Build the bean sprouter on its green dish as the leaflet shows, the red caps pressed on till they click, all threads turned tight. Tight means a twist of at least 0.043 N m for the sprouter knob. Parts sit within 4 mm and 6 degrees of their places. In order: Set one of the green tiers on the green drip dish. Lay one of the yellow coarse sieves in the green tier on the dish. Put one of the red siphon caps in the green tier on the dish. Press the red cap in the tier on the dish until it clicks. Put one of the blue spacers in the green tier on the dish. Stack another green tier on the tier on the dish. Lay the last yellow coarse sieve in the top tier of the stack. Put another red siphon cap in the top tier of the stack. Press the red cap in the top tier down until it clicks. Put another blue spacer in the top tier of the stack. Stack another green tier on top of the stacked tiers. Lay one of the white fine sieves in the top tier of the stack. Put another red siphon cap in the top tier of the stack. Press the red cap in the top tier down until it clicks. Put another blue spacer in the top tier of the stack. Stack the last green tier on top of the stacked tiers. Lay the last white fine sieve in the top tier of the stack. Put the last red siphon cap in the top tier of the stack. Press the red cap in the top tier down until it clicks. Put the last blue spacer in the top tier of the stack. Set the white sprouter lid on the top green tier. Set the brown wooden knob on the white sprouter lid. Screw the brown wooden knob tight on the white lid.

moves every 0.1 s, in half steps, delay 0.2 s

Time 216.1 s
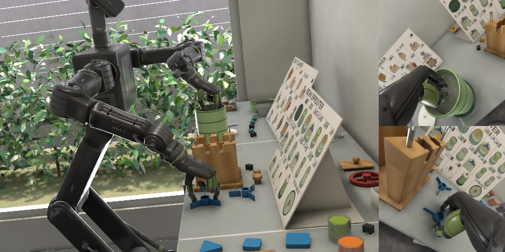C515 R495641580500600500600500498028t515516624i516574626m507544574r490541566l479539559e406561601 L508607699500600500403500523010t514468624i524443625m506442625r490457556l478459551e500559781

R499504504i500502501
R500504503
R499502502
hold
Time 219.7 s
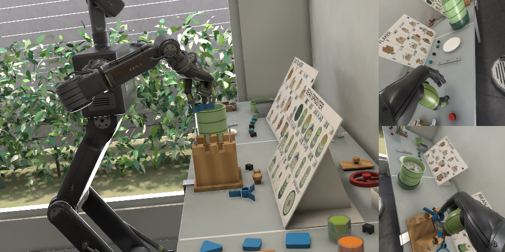C515 R500584632499600499577501563013t515526624i515563626m507545563r490542556l478542551e412558601 L508625820500600499446500584032t515476625i524430626m506430625r490460565l479461560e430560868

R508556585501476498500 L499516547500510500500
R508560577500478500500 L500508523
R506558568500480500500
R502546552503484500500e532496505 Le499500502
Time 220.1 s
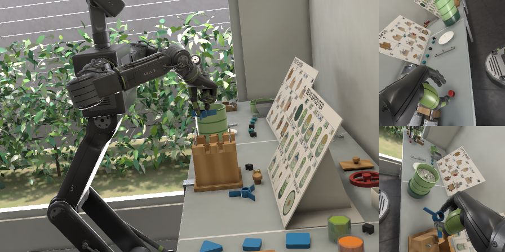C515 R502596651500600499564501577013t515526624i515563626m507545563r490542556l478542551e419557601 L508630834500600499455501589032t515476625i524430626m506430625r490460565l479461560e430560868

R500530536503490500500
R499512517
hold
hold
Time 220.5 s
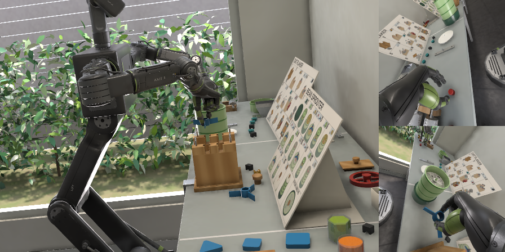C515 R503605662500600500556500583013t515526624i515563626m507545563r490542556l478542551e427557602 L508630834500600499455501589032t515476625i524430626m506430625r490460565l479461560e430560868

hold
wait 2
R500498497 L498498499
hold
hold
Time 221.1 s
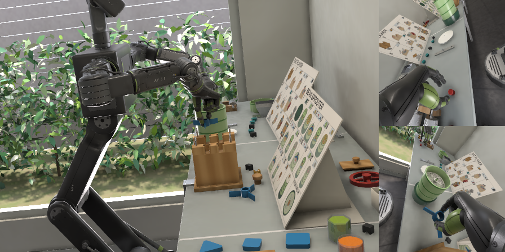C515 R503605662500600500556500583013t515526624i515563626m507545563r490542556l478542551e427557602 L508630834500600499455500589032t515476625i524430626m506430625r490460565l479461560e430560868

L498498499
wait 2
Lt500504501i499495501m500504498
Lt499514502i497483502m499517486
Lt500526500i495474500m499526467
Lt500530498i493474498m500519462
Lt500522496i494482496m501507470
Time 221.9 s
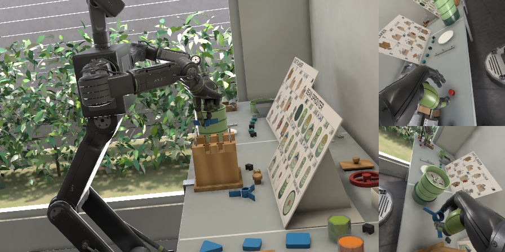C515 R503605662500600500556500583013t515526624i515563626m507545563r490542556l478542551e427557602 L508630834500600499455500589034t515479625i523426626m506433624r490460565l479461560e430560868

Lt500511497m501501482
hold
Lm500501495
Lt501501500m500500498
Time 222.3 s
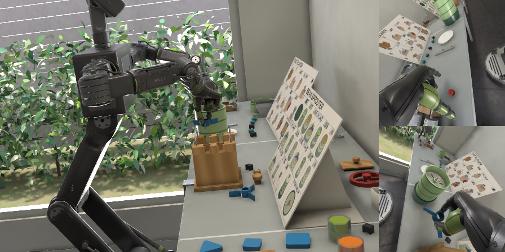C515 R503605662500600500556500583013t515526624i515563626m507545563r490542556l478542551e427557602 L508630834500600499455500589071t515511623i515396624m506456579r490460565l479461560e430560868

Lt500501500
hold
hold
hold
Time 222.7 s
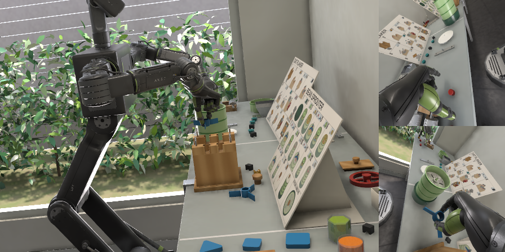C515 R503605662500600500556500583013t515526624i515563626m507545563r490542556l478542551e427557602 L508630834500600499455500589072t515512623i515395624m506456574r490460565l479461560e430560868

L498504499t500483502i500518502
L497510498
L497512498i500515501
L498510499t500491500i500511500
L500510497t500491500i500511500
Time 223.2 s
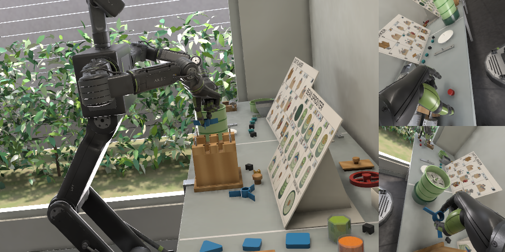C515 R503605662500600500556500583013t515526624i515563626m507545563r490542556l478542551e427557602 L508631834500600499455500589057t515503625i515405625m506456574r490460565l479461560e430560868

L500510497t500490500i500511500
L498510499t500491500i500505500
L497510500t500492500i500505500
L497510500t500501499
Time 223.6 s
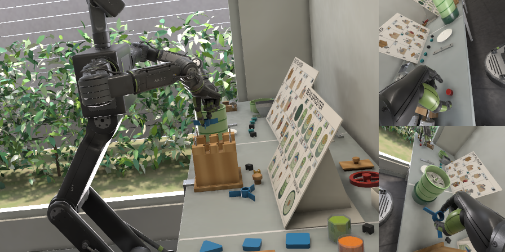C515 R503605662500600500556500583013t515526624i515563626m507545563r490542556l478542551e427557602 L508634834500600499455500589034t515488625i515423626m506456574r490460565l479461560e431561868

L498510499t501496499i501509499m500500499r500500499l500500499
L498510499t500498499i500503499m500500501r500500501l501500500
L498510499t500491499i500506499m500500499r500500499l500500499
L498510499t500498500i499496500m500500501r500500501l500500501
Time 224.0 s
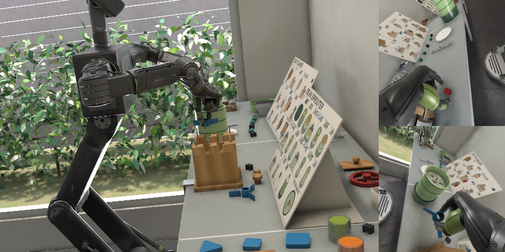C515 R503605662500600500556500583013t515526624i515563626m507545563r490542556l478542551e427557602 L508637834500600499455500589026t515483624i515429625m506456574r490460565l479461560e432562868

L497508500
L497506500
L498504499
L498504499l500500499
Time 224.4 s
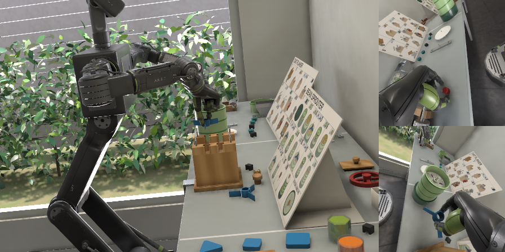C515 R503605662500600500556500583013t515526624i515563626m507545563r490542556l478542551e427557602 L508639834500600499455501589020t515478624i515429625m506456574r490460566l478461560e433562868

L497502500
L497502500
L498502499
hold
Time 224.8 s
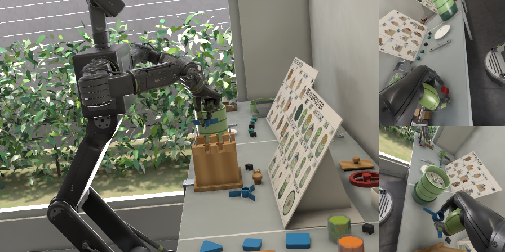C515 R503605662500600500556500583013t515526624i515563626m507545563r490542556l478542551e427557602 L508641834500600499455500589022t515479624i515428625m506456575r490460566l478461560e433562868

Lt500497500i500502500m500500499
Lt501492499i501506499m500500497r500500498l501500499
Lt501488498i502511498r500500497l501500497
Lm500500497
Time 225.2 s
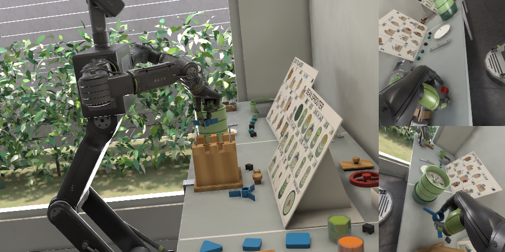C515 R503605662500600500556500583013t515526624i515563626m507545563r490542556l478542551e427557602 L508641834500600499455500589021t515479624i515428625m506456574r490460566l478461559e433563868

L498496499t500492499i500507499m500500497r500500497l501500497
L497492500t500495499m500500497r500500497
Lt500495499i500505499m500500497r500500497l501499498
Lt500494499i501506499m500500497r500500497l500500498
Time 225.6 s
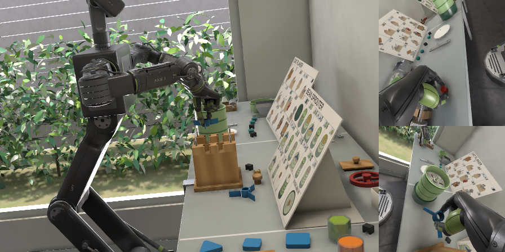C515 R503605662500600500556500583013t515526624i515563626m507545563r490542556l478542551e427557602 L508641834500600499455500589006t516468623i516438624m506456570r490460562l479461556e433563868

L500496500i501507499m500500497l500500498
Lt500494499m500500497r500499497l500500498
Lt500493498i500508498m500500497l500499498
Lt501492498i501508498m500499498r499499498
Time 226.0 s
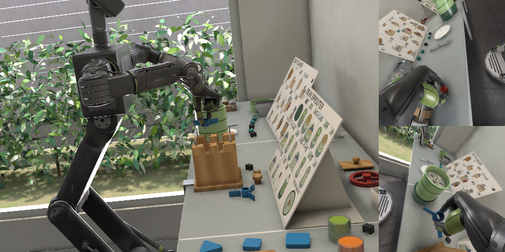C515 R503605662500600500556500583013t515526624i515563626m507545563r490542556l478542551e427557602 L508640834500600499455501589005t516468623i516438624m506456566r491460559l479461553e433562868

Rt500512498i502486496r500501500 Lm500499498r499499499l500499499
L498496499t500491498m500499499l500499499
L498480499
L498462496i501509497r500498499l500499499
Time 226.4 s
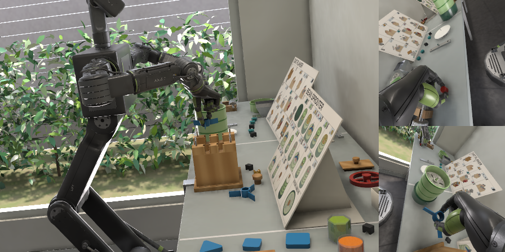C515 R503605662500600500556500583013t515526625i515563626m507545563r490543556l478542551e427557602 L508640834500600499455500589005t516467623i516439625m507455563r490459557l479459551e433562868

L497448485
L498440470
L499438446502498501500
L498440425
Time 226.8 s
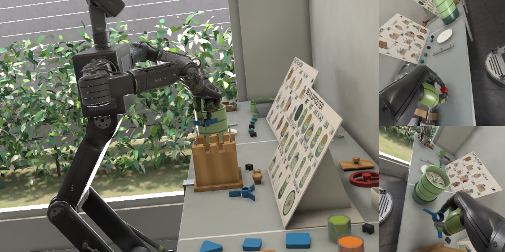C515 R503605662500600500556500583013t515525625i515563626m507545563r490543556l478542551e427557602 L508633832500600499455501589005t515467624i516439624m507455563r490457556l478458551e431561868

L499442413500496500500
Rt502513497 L499442410
L499440410500496500500
L499442410
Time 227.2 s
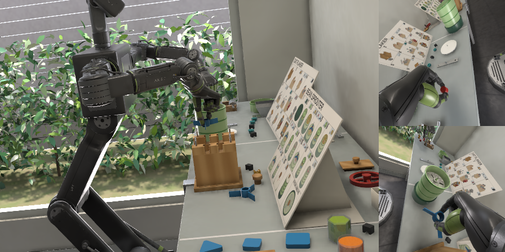C515 R503605662500600500556500583013t515525625i515563626m507545563r490543556l478542551e427557602 L508619815500600500453500588005t515467624i516439624m507455563r490457556l478458550e432560868

L499442410497496500500
Re499500502 L498440412498496499500e554488486
Re499500502 L498440412500496500500e563480481
L499440410500496500500e571484477
